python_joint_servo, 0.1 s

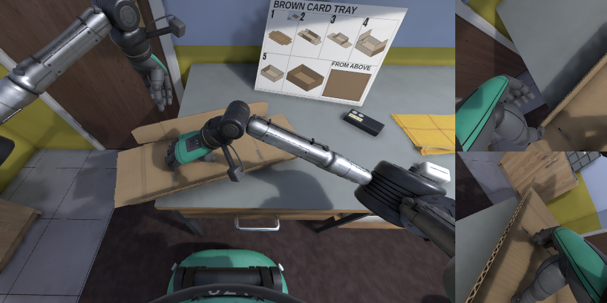R joints 59 23 -65 109 62 -65 -37, 413 99 795, 25 8 -96, -23 97 2, 96, tips 15 -12 122, 21 106 124, 4 106 125, -13 107 121, -28 104 102. L joints 80 41 -58 90 65 -99 44, 558 186 896, -42 -2 -91, -90 -5 43, 50, tips 15 -15 124, 21 -80 125, 4 -80 125, -12 -80 122, -28 -82 110. Torso joints 183. Base. Head 0 44. Camera 165 0 1218, 57 0 -82, 0 -100 0
right.servo_j([1.024, 0.410, -1.142, 1.904, 1.090, -1.137, -0.646])
right.gripper.move(0.096)
right.move_thumb(0.015, -0.012, 0.122)
right.move_index(0.021, 0.106, 0.124)
right.move_middle(0.004, 0.106, 0.125)
right.move_ring(-0.013, 0.107, 0.121)
right.move_little(-0.028, 0.104, 0.102)
left.servo_j([1.403, 0.710, -1.006, 1.579, 1.131, -1.732, 0.764])
left.gripper.move(0.050)
left.move_thumb(0.015, -0.015, 0.124)
left.move_index(0.021, -0.080, 0.125)
left.move_middle(0.004, -0.080, 0.125)
left.move_ring(-0.012, -0.080, 0.122)
left.move_little(-0.028, -0.082, 0.110)
torso.move(0.183)
base.move(0.000, 0.000, 0.000)
head.move(0.001, 0.767)

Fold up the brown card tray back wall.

right.servo_j([1.010, 0.416, -1.138, 1.891, 1.105, -1.113, -0.673])
right.move_thumb(0.016, -0.007, 0.123)
right.move_index(0.021, 0.105, 0.124)
right.move_middle(0.003, 0.106, 0.125)
right.move_ring(-0.013, 0.106, 0.121)
right.move_little(-0.028, 0.104, 0.103)
left.servo_j([1.408, 0.713, -1.005, 1.580, 1.129, -1.730, 0.743])
left.gripper.move(0.051)
left.move_thumb(0.015, -0.014, 0.124)
left.move_little(-0.028, -0.082, 0.109)
